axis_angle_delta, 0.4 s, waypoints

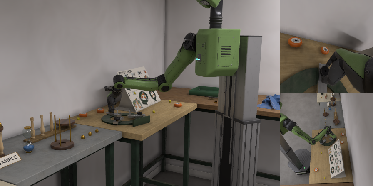R 460 -513 42, 0 0 -100, 4 -100 0, 17, tips 15 24 124, 15 67 125, 7 45 63, -10 43 56. Base. Camera 1033 1471 537, -35 -92 -18, -93 36 1

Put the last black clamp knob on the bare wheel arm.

position: 0.0 0.0 0.0; rotation: 0.01 0.09 1.00 0.3; gripper: 2.2; thumb: -0.1 -0.5 0.0; index: 0.1 0.5 0.0; middle: 0.0 0.0 0.3; ring: 0.0 -0.1 0.2
base: 0.0 0.0 0.0
